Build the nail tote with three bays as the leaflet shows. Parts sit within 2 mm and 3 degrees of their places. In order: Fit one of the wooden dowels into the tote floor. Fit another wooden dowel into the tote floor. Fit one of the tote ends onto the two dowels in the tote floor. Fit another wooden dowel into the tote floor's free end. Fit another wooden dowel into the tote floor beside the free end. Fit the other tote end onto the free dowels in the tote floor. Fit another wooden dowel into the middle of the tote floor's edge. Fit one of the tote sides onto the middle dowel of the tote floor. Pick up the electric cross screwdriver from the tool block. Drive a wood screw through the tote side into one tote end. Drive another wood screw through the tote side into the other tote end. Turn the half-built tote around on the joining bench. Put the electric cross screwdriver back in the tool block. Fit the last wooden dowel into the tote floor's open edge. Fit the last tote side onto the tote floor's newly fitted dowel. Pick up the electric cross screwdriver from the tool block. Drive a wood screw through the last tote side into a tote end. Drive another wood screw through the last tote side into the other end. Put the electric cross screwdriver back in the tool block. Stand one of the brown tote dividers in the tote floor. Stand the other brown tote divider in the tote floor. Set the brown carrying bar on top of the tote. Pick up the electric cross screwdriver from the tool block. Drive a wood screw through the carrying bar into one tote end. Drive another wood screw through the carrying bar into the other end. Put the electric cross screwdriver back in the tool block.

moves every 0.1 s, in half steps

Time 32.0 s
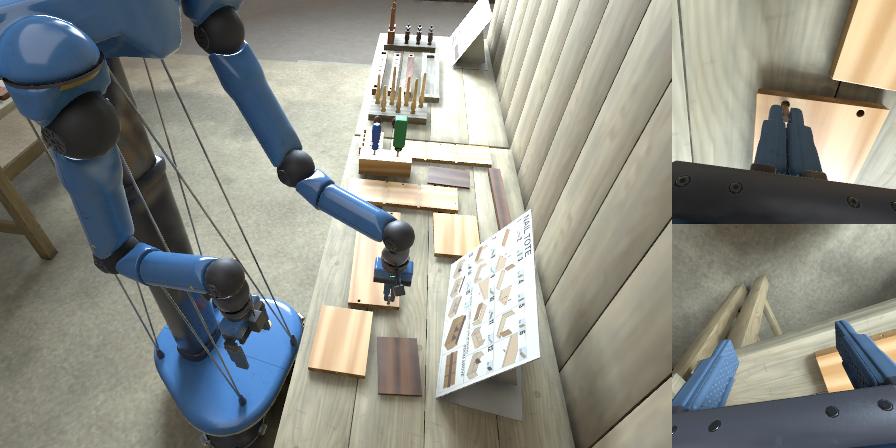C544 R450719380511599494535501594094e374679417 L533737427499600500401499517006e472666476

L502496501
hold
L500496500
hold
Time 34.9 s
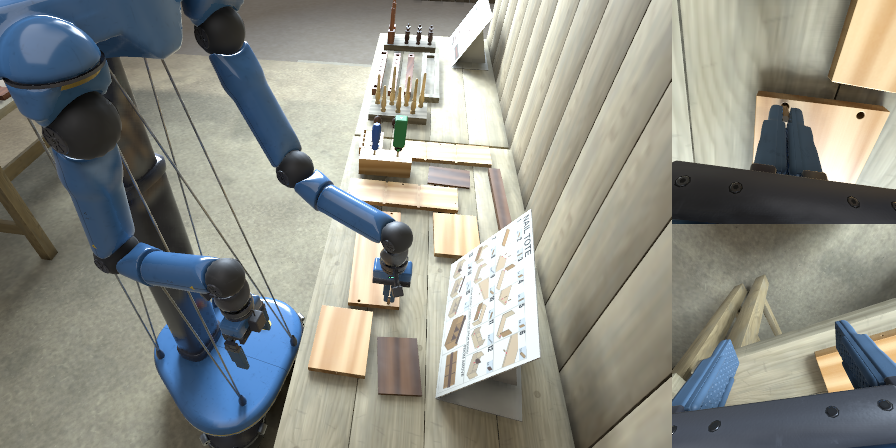C544 R450719380511599495535501594094e374679417 L533737426500600500402500518006e471666476

hold
hold
L499498502
hold
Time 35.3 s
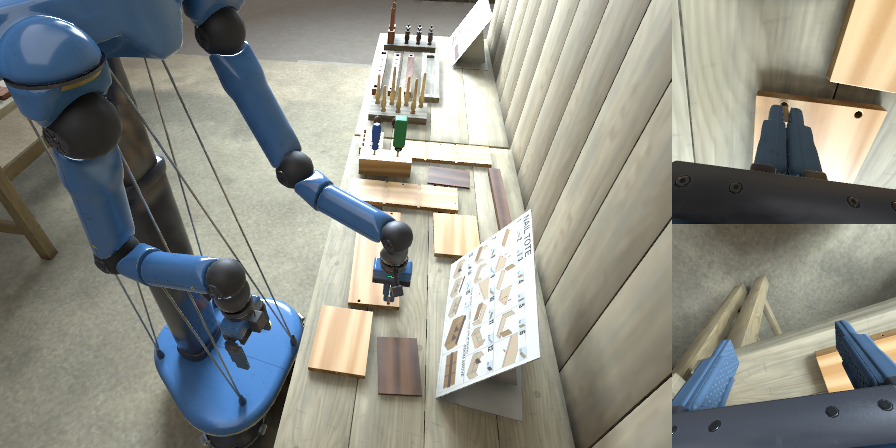C544 R451719380511599495535501594094e374679417 L533736426500600500402500518006e471666476

L500498500498500499500
L502498501489498500500
L501496503480498504500
L501494503477500505500
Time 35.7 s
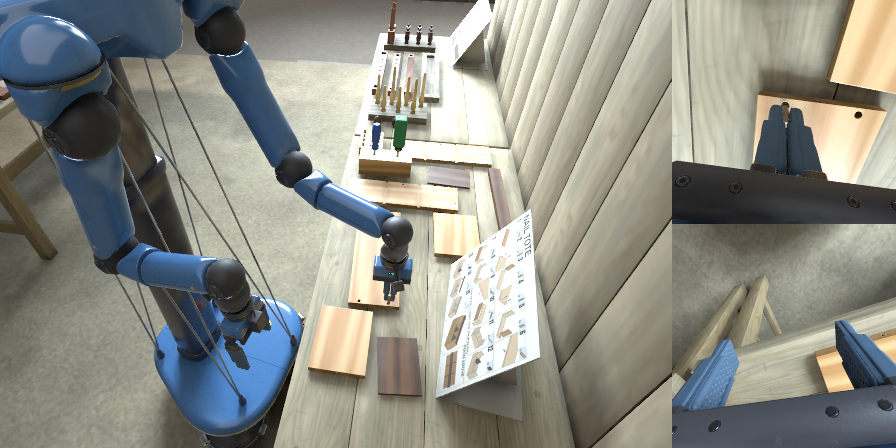C544 R451719380511599495535501594094e374679417 L533736426499600492401501517006e470668479

L499494502477500505500
L499496502486500504500
hold
L501500498
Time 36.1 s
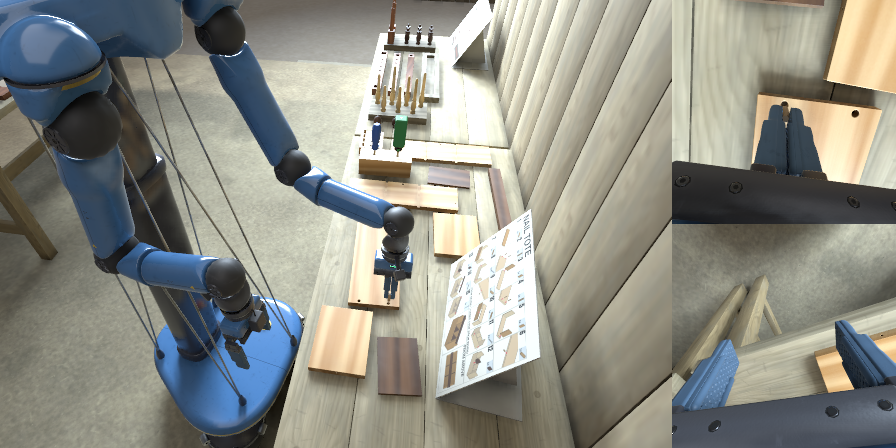C544 R451719380511599494535501594094e374679417 L533735427497598481401500517006e469670483

hold
hold
hold
L498508499
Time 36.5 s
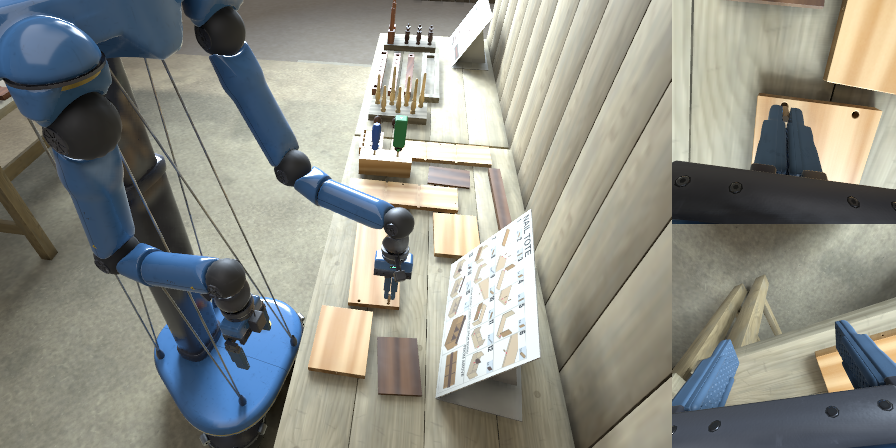C544 R451719380511599495535501594094e374679417 L533735427497598482402500517006e469670483

L499516497
L499516497
L500512500
L500506500
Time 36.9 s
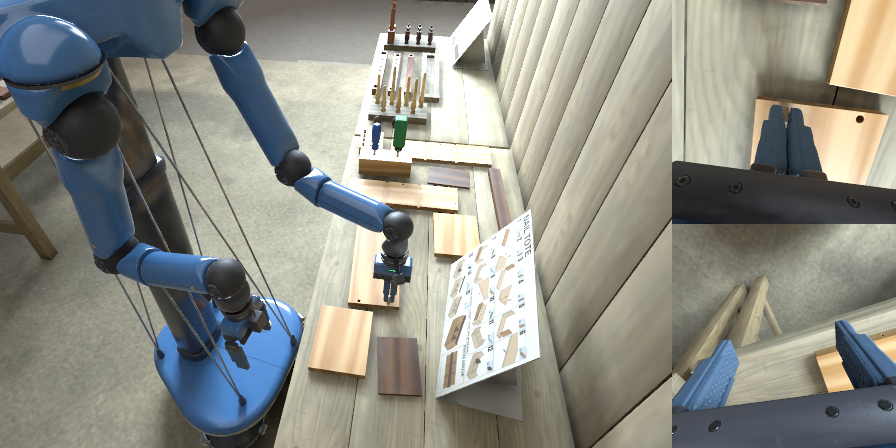C544 R451719380511599495535501594094e374679417 L533738426497598482402500517006e470669482

hold
L500504500
hold
L500506500
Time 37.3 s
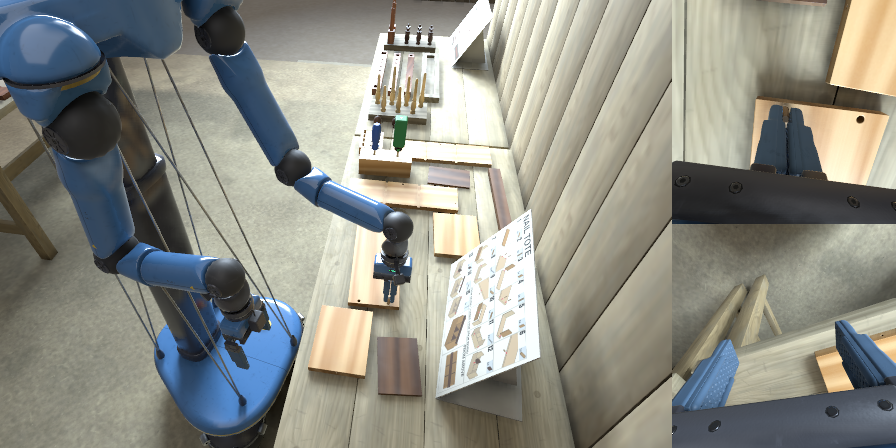C544 R450719380511599494535501594094e374679417 L533739426497598482402500517006e470669482

L500512500
L500520500
L500526500
L500530500
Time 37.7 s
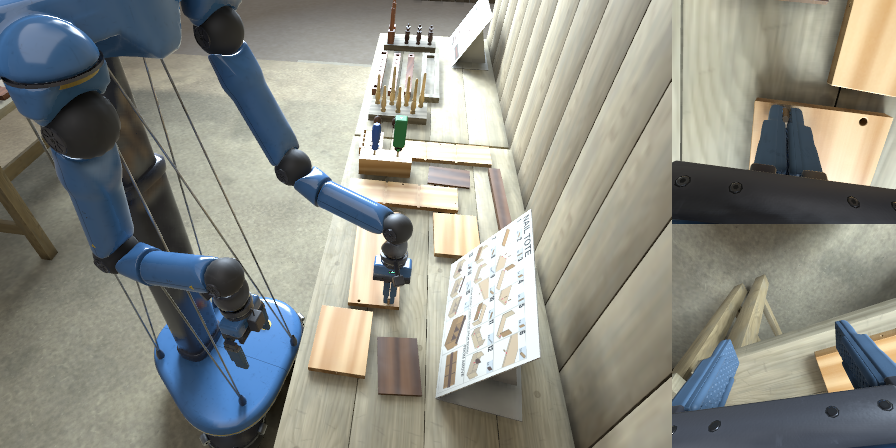C544 R450719380511599494535501594094e374679417 L533740426497598481402500517006e470669482

L499528502500500500500
L499524502
hold
hold
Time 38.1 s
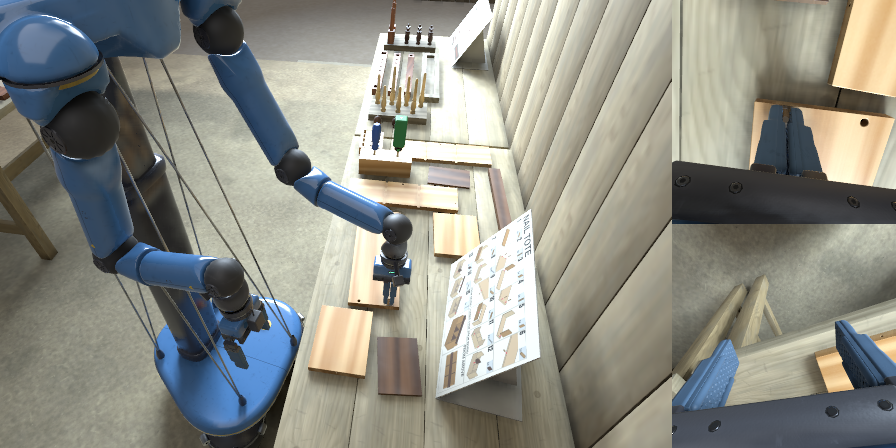C544 R450719380511599494535501594094e374679417 L533740426497598480402501518006e470669482

L499512502502500501514
L499502502
L499500502
hold
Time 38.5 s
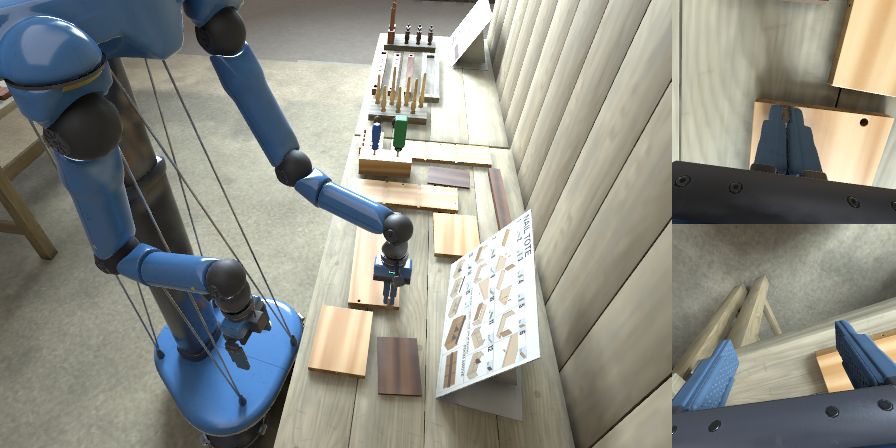C544 R451719380511599495535501594094e374679417 L533740426497598481402500518013e470670482

hold
L498498499
hold
hold
